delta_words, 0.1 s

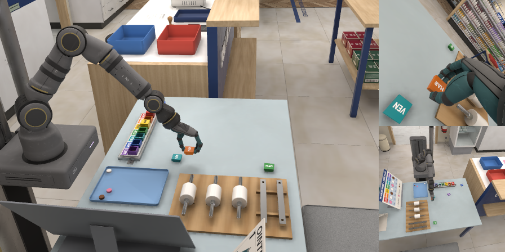R -38 772 1134, -1 100 0, 98 1 -18, 28, tips 13 20 104, 19 60 105, 4 61 105. Base. Camera 1682, -3 51 86, 100 5 0

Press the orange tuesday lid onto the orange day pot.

R left 17 up 7 away 26 ccw 18 close 15t503526491i499480494m500490497 B500500500
